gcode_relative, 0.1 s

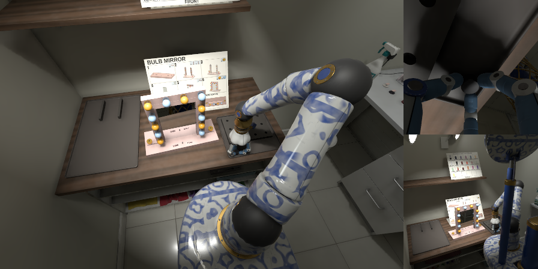R 389 -97 20, -14 0 -99, -99 0 14, 21, tips 0 -20 145, 16 9 144, -15 9 144. Base. Head -10 55. Camera 11 139 756, 56 -10 -82, -17 -99 0

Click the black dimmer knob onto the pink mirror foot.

G91 G1 X0.0 Y0.0 Z0.0 A0.0 B0.0 C0.0 S3.7
M100 (thumb) 0.0 -1.6 0.9
M100 (index) 2.0 1.7 1.2
M100 (middle) -2.9 1.8 2.1
